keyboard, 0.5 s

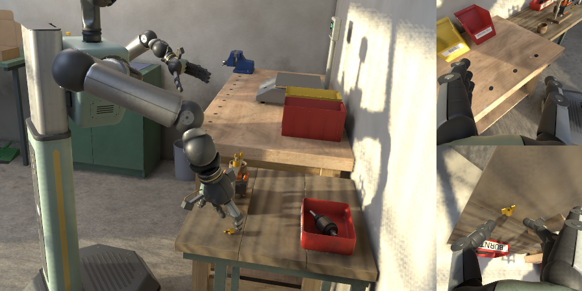R 60 575 961, 35 91 23, -57 1 82, 49, tips 0 -34 145, 23 101 130, 0 32 146, -23 103 129. L -81 416 1794, 67 48 -56, -72 25 -65, 126, tips 0 76 145, 23 -74 147, 0 -74 147, -23 -74 147. Camera 621, 2 36 93, 100 -5 0

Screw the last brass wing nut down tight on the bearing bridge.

R> f12 w1 e1 x10 thumb 0 5 0 middle 0 -5 0
